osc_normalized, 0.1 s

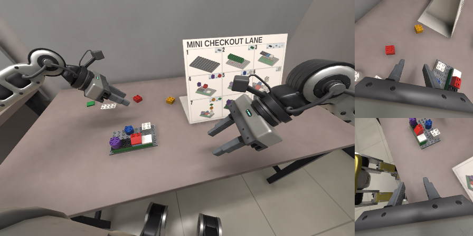R 307 -50 107, -12 58 -81, 98 20 0, 48. L 448 284 94, 42 -49 -76, -76 -65 1, 48. Base. Camera 119 15 372, 68 13 -72, 19 -98 0

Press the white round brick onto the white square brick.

[0.000, 0.000, 0.000, 0.000, 0.000, 0.000, 0.13, 0.083, 0.130, -0.001, -0.003, 0.003, 0.096, 0.11, 0.000, 0.000, 0.000]
